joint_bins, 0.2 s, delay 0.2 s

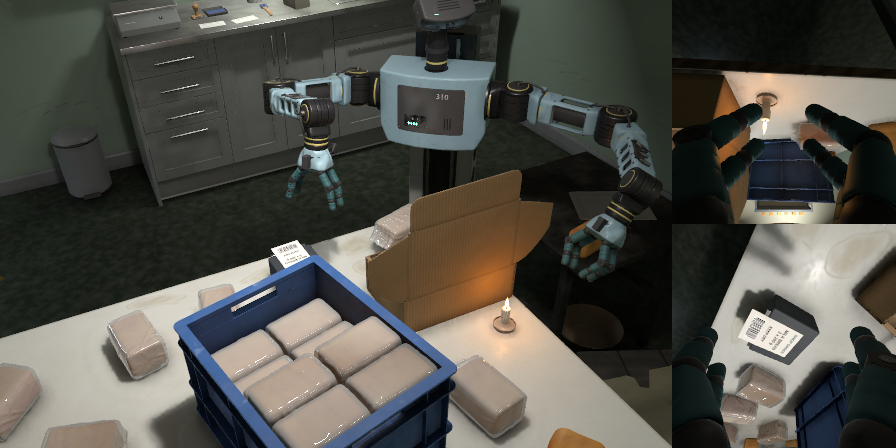R joints 101 40 -84 88 88 -97 -32, 553 -194 214, 20 -3 -98, 19 98 0, 112, tips 19 -66 131, 19 66 131, -19 66 131, -19 -66 131. L joints 86 77 -85 73 119 -66 -144, 562 454 138, 45 -43 -78, 68 73 0, 36, tips 19 26 130, 19 -26 130, -19 -26 130, -19 26 130. Torso joints 624. Base. Camera 1787 371 1064, -76 -31 -57, -35 94 -6

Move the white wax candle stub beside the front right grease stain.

128 128 128 128 128 128 128 255 128 128 128 128 128 128 128 128 128 128 128 128 119 120 129 126 134 139 122 100 128 128 128 128 128 128 128 128 128 128 128 128 128 128 128 128
